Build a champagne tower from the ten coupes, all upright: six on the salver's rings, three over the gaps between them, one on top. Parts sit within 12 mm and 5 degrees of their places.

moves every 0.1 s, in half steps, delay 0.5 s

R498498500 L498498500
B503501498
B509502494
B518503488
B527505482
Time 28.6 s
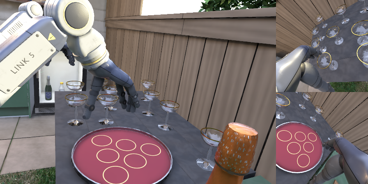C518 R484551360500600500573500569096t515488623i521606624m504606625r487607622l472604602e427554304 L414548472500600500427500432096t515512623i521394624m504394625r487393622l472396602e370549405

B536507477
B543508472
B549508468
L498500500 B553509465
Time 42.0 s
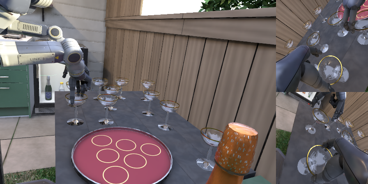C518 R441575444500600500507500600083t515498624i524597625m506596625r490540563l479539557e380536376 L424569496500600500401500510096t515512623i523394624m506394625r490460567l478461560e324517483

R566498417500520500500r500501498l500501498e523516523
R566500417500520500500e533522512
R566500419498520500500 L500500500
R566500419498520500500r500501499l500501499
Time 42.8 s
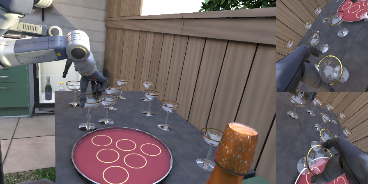C518 R466569414500600501534499594083t515498624i524597625m506595625r490540557l479540552e388542380 L424569496500600500401500510096t515512623i523394624m506394625r490460567l478461560e323517483

R534498456498512500500
R517500477
hold
hold
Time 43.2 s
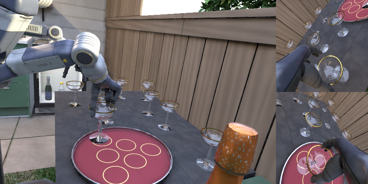C518 R478569399500600501547499589083t515498624i524597625m506595625r490541557l478541551e401548383 L424569496500600500401500510096t515512623i523394624m506394625r490460567l478461560e324517483

hold
hold
R500512498 L502510496
R500526498 L502524492
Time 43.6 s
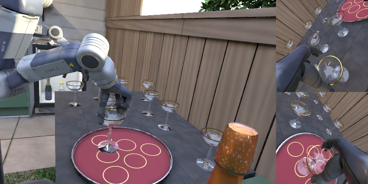C518 R484569391500600501553499585083t515498624i524597625m506595625r490542556l478542551e407549383 L424569496500600500401500510096t515512623i523394624m506394625r490460567l478461560e324517483

R498530498 L502530492
R498528498498500500500 L500530496502500502500
R498520498 L500526498
R498512500 L500518498
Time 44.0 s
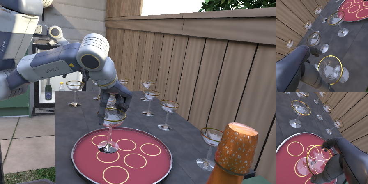C518 R484570391500600500553500585083t515498624i524597625m506595625r490542556l478542551e406549383 L424570496500600500401500510096t515512623i523394624m506394625r490460567l478461560e324517483

L500508500
L498502500
hold
hold
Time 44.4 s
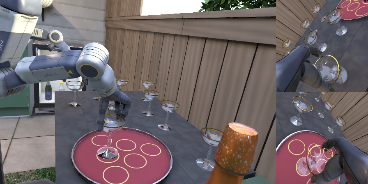C518 R484576390500600499553500585083t515498624i524597625m506595625r490542556l478542551e404548384 L425576495499600500401499510096t515512623i523394624m506394625r490460567l478461560e325519482

hold
hold
Rt500507501i500496501m500496500 Lt500495501i500508501m500505500
Rt501500500i500499500m500499500
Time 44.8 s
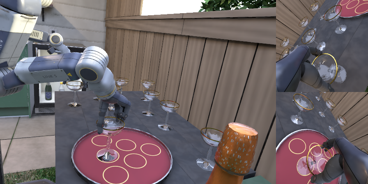C518 R484577390500600499553500585083t515498624i524597625m506595625r490542556l478542551e403548384 L425578495499600500401499510096t515512623i523394624m506394625r490460567l478461560e325519482

Rt500499500i500502500m500502500 Li501507501m500505500
R500498498t500498500i500503500m500503500 Lt500493500i501505500m500505500
R500478498t500497500i500504500m500504500 Li500501500m500505500
R504458498t500493499i499504500m500508500r500499502l500499501 Lt500499500m500505500
R520454495t500493499i500505499m500508500r501497503l500500503 Lm500505500
R543460490i500503499r500498506l500499504 Lm500505500
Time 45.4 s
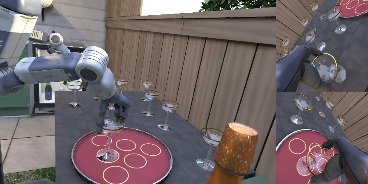C518 R484577390500600499553500585086t516496624i524598625m506596625r490542556l478542551e403548384 L425578495499600500401499510092t515508624i523402625m506399625r490460567l478461560e325519482

R571476484r500499504l501497504 Lt500494501i500502500m500501500
R595490479r500500503l501498505 Lt500487502i500505501m500502500r500499498l500500498
R603496475r500500502 Lt500482502i500507501m500504500r500500497l501500497
R605498475r500500502 L500496500t500482501i500508501m500507500r500500497
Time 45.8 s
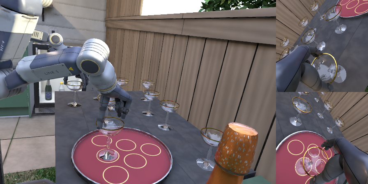C518 R486570390501600499553500585096t516489623i524604625m506604626r490541558l478541552e409550383 L425578495499600500401499510088t515506624i524402625m506404625r490460567l478461560e325519482

R603498475r500500502l500500502 L500478498t500484501i499509501m500508500r500500497l501499497
R603498479t500501500r500500502 L503460490r500500497
R603498489r500500502 L510460466r500500497l501499498
R604498503 L519468439r500500497l500500498
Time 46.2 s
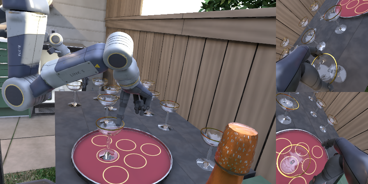C518 R505566386500600499553501585096t516487623i524606624m506606625r490540562l479539558e431552378 L425578495499600500401499510084t515503624i524403625m506404625r490460565l479461558e325519482

R603498515 L526480415
R603498525500500498500 L531490403t501485501r500499497l500500498
R601500529 L533496398498502500500
R601500531 L533498398
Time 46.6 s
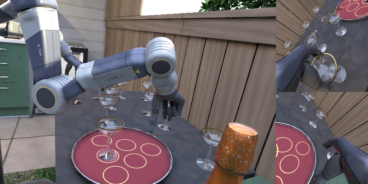C518 R528566382499600500553501585096t516487623i524606624m506606625r490540565l478539560e452548374 L426572492499600500401499510083t515502624i524403625m506404625r490460561l479460555e325519481

R599500531 L531498397r500499498l500499498
R591504529 L533498400500500498500
R567514521 L543498404
R539520512 L555498411r499499499l500499499
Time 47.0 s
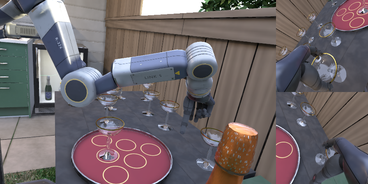C518 R551566386499600500552501585096t515488623i524606624m506606625r490540566l478539560e470539372 L433569471499600500401499511083t515502624i524403625m506404625r490459558l479460553e330527475

R518516507 L566498417
L572498422
L574498424
L574498426
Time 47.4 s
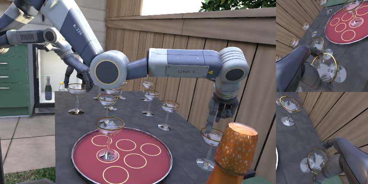C518 R571568392499600500552501585096t515488623i524606624m506606625r490540566l478539560e485525373 L443569447500600501401500511083t515502624i524403625m506404625r490459556l478459551e343538474

L574496428
L570496429
R496498500 L557494441
L540494458
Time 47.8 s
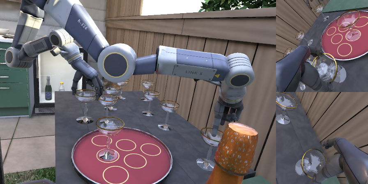C518 R573570393500600500552500585096t515488623i524606624m506606625r490540566l478539560e486523374 L457569432500600501401499511083t515502624i524403625m506404625r490458556l478458550e374551477

L519496479
hold
L498498500498502498500
hold
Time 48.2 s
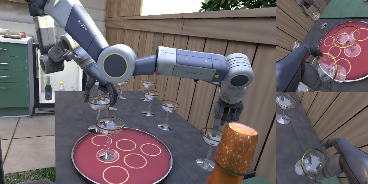C518 R573570393500600500552500585096t515488623i524606624m506606625r490540566l478539560e486523374 L472569417499600501401499511083t515502624i524403625m506404625r490458556l478458550e406550480

L498498502
hold
hold
R496496502 L496498502
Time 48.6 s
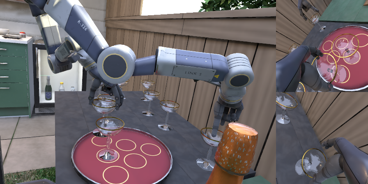C518 R573570393500600500553500585096t515488623i524606624m506606625r490540566l478539560e486523374 L475569414500600500401500511083t515502624i524403625m506404625r490458556l478458550e410549479

R496494502 L494498502
R496496502
hold
hold
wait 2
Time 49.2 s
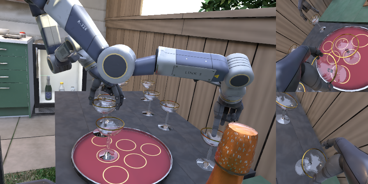C518 R573570393500600500553500585096t515488623i524606624m506606625r490540566l478539560e486523374 L475569415500600500401500511083t515502624i524403625m506404625r490458556l478458550e409549479

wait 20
Lt500486501i499509501m501508500r500499500
hold
hold
L498512498
L498524496
L498528496
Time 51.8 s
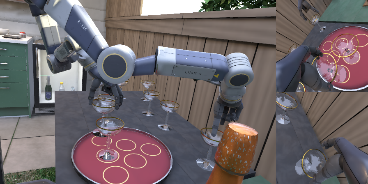C518 R573570393500600500553500585096t515488623i524606624m506606625r490540566l478539560e486523374 L475569415500600500401500512083t515502624i524404625m506405625r490457556l478458550e409549479

L498526496500500502500
L498520498
L498510500
L498504502
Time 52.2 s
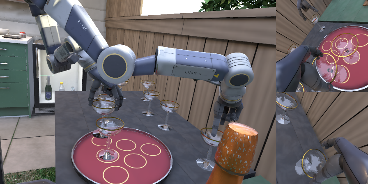C518 R573570393500600500552500585096t515488623i524606624m506606625r490540566l478539560e486523374 L475572414500600500401500512083t515502624i524404625m506405625r490457556l478458550e408549479

hold
hold
hold
hold
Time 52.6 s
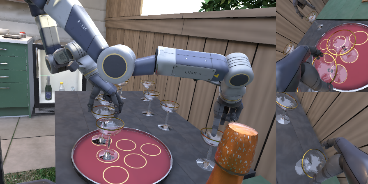C518 R573570393500600500553500585096t515488623i524606624m506606625r490540566l478539560e486523374 L475577413499600500401499512083t515502624i524404625m506405625r490457556l478458550e407549479

hold
hold
hold
hold
hold
hold
hold
Lt501486502
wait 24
Lt500487501m500506500
L498500500500498500500t500494501i499503501m500503500
Lt500501500i500499500m500499500
L498496502t500502500i500498500m500498500
L498476502t500503500i500497500m500497500
L498456506t500503500i500496500m500496500
L497452524500502498500t500507499i500495500m500491500r500501502l500501501
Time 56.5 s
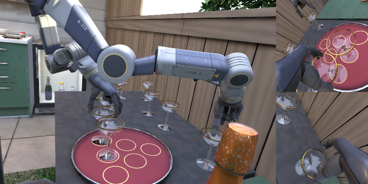C518 R573570393500600500553500585096t515488623i524606624m506606625r490540566l478539560e486523374 L475577413499600500401499511084t516503624i524404625m506405625r490457556l478458550e407549479

L498460548t500505499i500494499r500502506l501502505
L496476578500504500500r500501505l500502504
L495490602r500501503l501501506
L494496610500504500500r500500502
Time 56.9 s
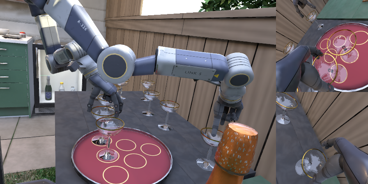C518 R573570393500600500553500585096t515488623i524606624m506606625r490540566l478539560e486523374 L475572414499600500401499511092t516507624i524400625m506402625r490457556l478458550e409549479

L494498612500506500500r500500502l501500504
L496498612502506500500r500500502l500500502
L496498612502504498500r500500502
L496500612500504498500r500500502l500500501
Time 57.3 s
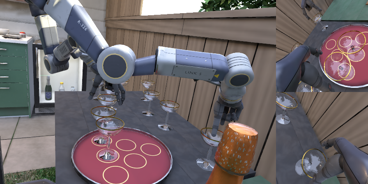C518 R573570393500600500552500585096t515488623i524606624m506606625r490540566l478539560e486523374 L475566426500600500401500513096t516512623i524394624m506394625r490459561l478460555e398551481

L496500612500506500500
L496500612502506500500
L496500612502504500500r500501501
L494502610500504500500
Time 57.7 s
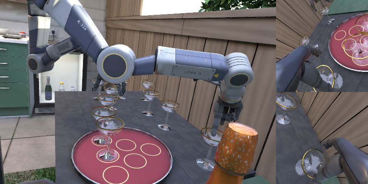C518 R573570393500600500553500585096t515488623i524606624m506606625r490540566l478539560e486523374 L474566451500600500401500516096t516512623i524394624m506394625r490459563l478461559e383552477

L495504602500504500500
L496514576
L498520546502502500500
L497514520
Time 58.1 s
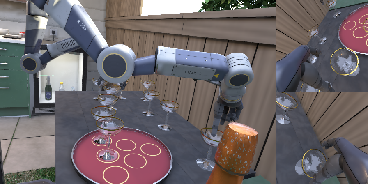C518 R573570393500600500553500585096t515488623i524606624m506606625r490540566l478539560e486523374 L474566478500600500402500520096t516512623i524394624m506394625r490459565l478461560e383552475

L498504506
hold
L498500500
hold
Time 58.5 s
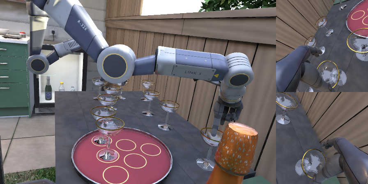C518 R573570393500600500553500585096t515488623i524606624m506606625r490540566l478539560e486523374 L474568494500600500403500522096t516512623i524394624m506394625r490460566l478461560e386552477

hold
L498500498
hold
hold
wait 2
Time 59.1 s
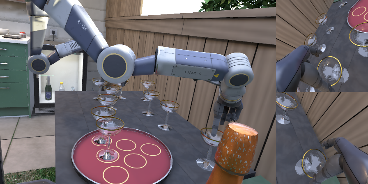C518 R573570393500600500553500585096t515488623i524606624m506606625r490540566l478539560e486523374 L474570496500600501403500523096t516512623i524394624m506394625r490460566l478461560e386552477

hold
L498498500
hold
hold
hold
hold
hold
hold
L498500500
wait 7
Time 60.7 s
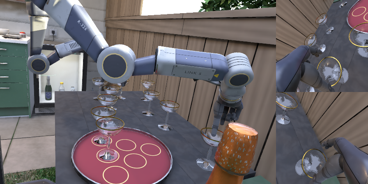C518 R573570393500600500553500585096t515488623i524606624m506606625r490540566l478539560e486523374 L474570495500600501403500523096t516512623i524394624m506394625r490460566l478461560e386552477

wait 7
L498510500
L498522500
L498530500
L498530500498500500500
L498524500
L498516502
hold
L498502500
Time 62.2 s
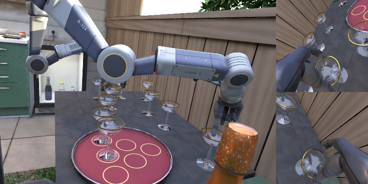C518 R573570393500600500553500585096t515488623i524606624m506606625r490540566l478539560e486523374 L474574495500600500403500523096t516512623i524394624m506394625r490460566l478461560e384552475

hold
hold
hold
hold
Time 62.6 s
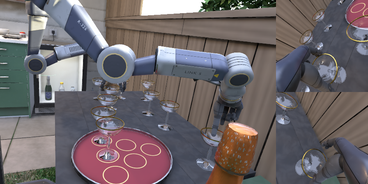C518 R573570393500600500553500585096t515488623i524606624m506606625r490540566l478539560e486523374 L474578495500600500403500523096t516512623i524394624m506394625r490460566l478461560e383552474

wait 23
Lt499495501i500505501m500505500
hold
Li500506501
Lt500494500i500506500m500505500
Lt500494500m500505500
Lt500496500i500499500m500505500
Lt500500501i500498500m500505500
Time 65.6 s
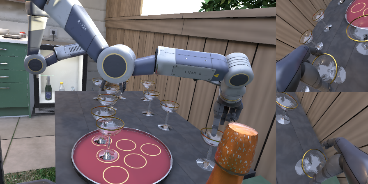C518 R573570393500600500553500585096t515488623i524606624m506606625r490540566l478539560e486523374 L474578495500600500403500523093t515508624i524399625m506399625r490460566l478461560e383552474

Lm500505500
Lt500492501i500504501m500501500
Lt501484501i499507501m500502500r500500498l501500498
Lt501480501i499509501m500505500r500500497
L498494500i499509501m500508500l501500497
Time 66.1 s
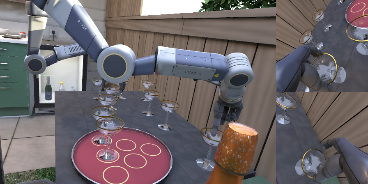C518 R573570393500600500553500585096t515488623i524606624m506606625r490540566l478539560e486523374 L474578495500600500403500523088t515505624i524400625m506404625r490460566l478461560e383552474

L500476500500502498500t500485501i500510502r500500497
L504456494500508498500r500500497l501500498
L523456477500512500500l501500498
L544468456500516500500r500500497l500500498
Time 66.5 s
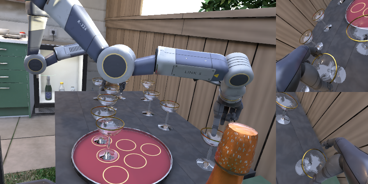C518 R573570393500600500553500585096t515488623i524606624m506606625r490540566l478539560e486523374 L474578495500600500403500523084t515501625i524401625m506403625r490460564l479461558e383552474

L563482439500520500500
L576492428500522500500r500499497l500500498
L578496424500524500500
L578498424500524498500r500499498l500499498
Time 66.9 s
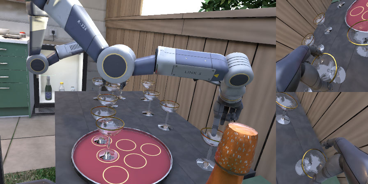C518 R573570393500600500553500585096t515488623i524606624m506606625r490540566l478539560e486523374 L476571493501600500404501528083t515501624i524402625m506404625r490460561l479461555e387552478

L576498422500522498500
L568498417498522498500
L551498408498522498500i499509501r500499499l500499499
L529498397498522498500e552478499
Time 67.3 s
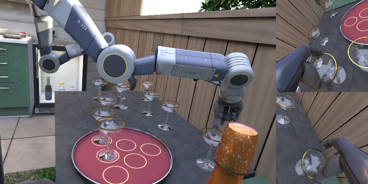C518 R573570393500600500553500585096t515488623i524606624m506606625r490540566l478539560e486523374 L494569476500600500411500545083t515501624i524402626m506404625r490459558l479460553e400550487

R496498500502500500500 L506496392500524498500
L487496393500524498500t501485501r499498499l500499499
R496496502 L478498391498522498500
L475500393498522498500
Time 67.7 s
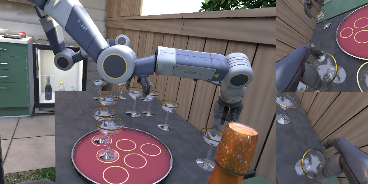C518 R573570393500600500553500585096t515488623i524606624m506606625r490540566l478539560e486523374 L508569457500600500420500560083t515501624i524402625m506404625r490459557l478459552e416545490

L475498395498522500500
L475496399500522500500
L480498417500518498500
L485498441498512498500
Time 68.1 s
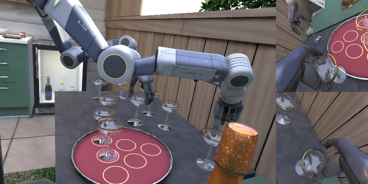C518 R573570393500600501553500585096t515488623i524606624m506606625r490540566l478539560e486523374 L505569433500600500432500573083t515501624i524402625m506404625r490457555l478458551e423542486

L490498469498506500500
hold
hold
hold
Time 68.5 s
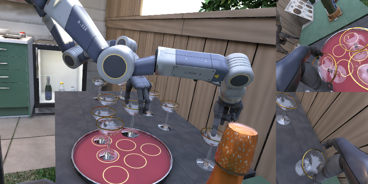C518 R573570393500600500553500585096t515488623i524606624m506606625r490540566l478539560e486523374 L501569413500600501443500582083t515501624i524402625m506404625r490457555l478458551e428540480

hold
hold
L498496502
hold
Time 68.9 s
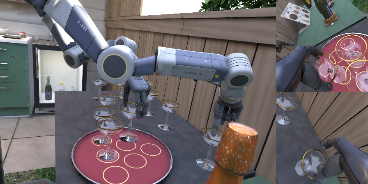C518 R573570393500600500553500585096t515488623i524606624m506606625r490540566l478539560e486523374 L501569410500600500444500583083t515501624i524402625m506404625r490457555l478458551e429539479

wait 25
Lt500486501i499510502m500508500
hold
R496504500 L494504500
R496514502 L490518499
R496524502 L490528499
R496528502498500500500 L490528499
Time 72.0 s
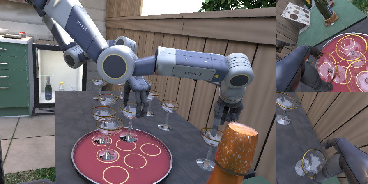C518 R573570393500600500553500585096t515488623i524606624m506606625r490540566l478539560e486523374 L501569410500600500444500583083t515501624i524402625m506404625r490457555l478458551e429539479

R496526502 L492522500
R498520502 L494516500
R496510500 L496508500
R496502500
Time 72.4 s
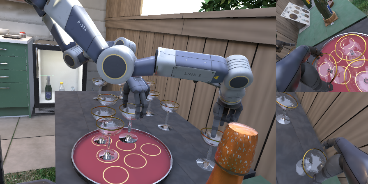C518 R573572393500600500552500585096t515488623i524606624m506606625r490540566l478539560e486524374 L500572410500600500444500583083t515502624i524402626m506404626r490457555l478458551e428540479

hold
hold
L498498502
hold
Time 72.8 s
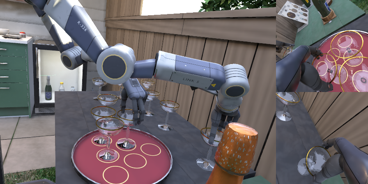C518 R573578393499600500552501585096t515488623i524606624m506606625r490540566l478539560e485524374 L499577410500600500444500583083t515502624i524402626m506404626r490457555l478458551e426541479

hold
hold
hold
hold
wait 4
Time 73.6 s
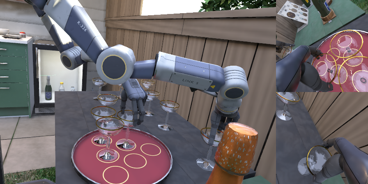C518 R572578393500600500552501585096t515489623i524605624m506606625r490540566l478539560e485524374 L499577410500600500444500583083t515502624i524402626m506404626r490457555l478458551e426541479

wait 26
Rt500506502i500496501m500498500 Lt500488501i499508501m500506500
Rt500508502i500491501m500495500 Lt500495500i500503500m500503500
Lt500501500i500499500m500499500
Rt499500500i500494500m500495500 L498494502t500502500i500498500m500498500
Ri500500501m500495500 L498476502t500503500i500497500m500497500
Rm500495500 L496458506500496500500t500503500i500497500m500496500
Ri500501500m500495500 L487454523500490500500t500508499i500495499m500491500r500502504l501502503
Rm500495500 L477460549500484502500i500496499m500493500l500501503
Rt500501500i500501500m500499500 L468474574500478502500t500504499r500502507l501502505
Rt500507502i500498501m500498500l501500499 L461488592502474500500r500500504l500501503
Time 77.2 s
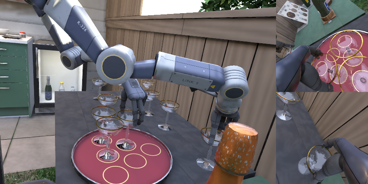C518 R572578393500600500552501585093t515491624i524598625m506599625r490540566l478539560e485524374 L499575410500600500444500583089t515505624i524400625m506402626r490457555l478458551e426541479

Rt501513503i499495501m500495500r500500497l501500497 L457496600502474500500r500500503l501502503
R498494500t501516503i499493501m500493500 L457498600500474500500r500500502l501501503
R496478500500502500500t501514502m500492500r500500497 L459500600500476502500r500500502
R492460500500504498500i500494501r500500497l501500497 L459500600502476502500r500500502
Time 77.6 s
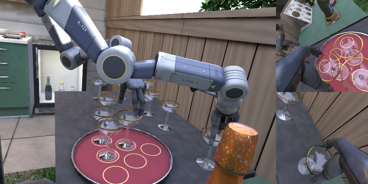C518 R573578393500600500552500585091t515491624i524599625m506595625r490540566l478539560e485524374 L496567417500600500437500578096t515512623i524395624m507394626r490459559l478459553e421544482

R474456491500506498500t499512502m500491500 L457500600502474502500r500500502l500500502
R453462480500506500500r500500497 L457500600502474500500
R428476468500508500500r500500497l500500498 L457500602502474500500r500501501
R412490459500510500500e429560484 L457500600502474502500
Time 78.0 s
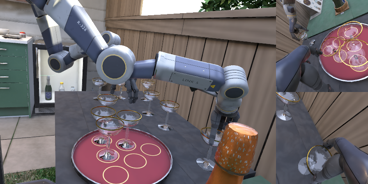C518 R572576393499600500553501585086t515495625i524598626m506596625r490540563l479539557e485524374 L486566441500600499421501562096t515512623i524395624m507394626r490459564l479461558e403550484

R406498455500510502500 L459500600500474502500
R406498459500510502500t500513502r500501498l500501498 L459500600500476500500
R405498473500510500500 L459500600502476500500
R404498491500508500500 L459500600502474502500
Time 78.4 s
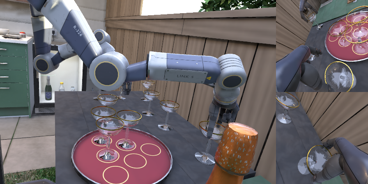C518 R563569389501600500557500582086t515495625i524597626m506595625r490540559l479539554e476533373 L478566463500600500411500545096t515512623i524395624m507394626r490459566l478461560e388552479

R404500507502510502500r499502499l500501499 L457500600500474502500
R401500519502510502500 L459500600500474500500
R399500525500510502500 L459500600502474500500
R405498523500510502500 L459500598502474500500
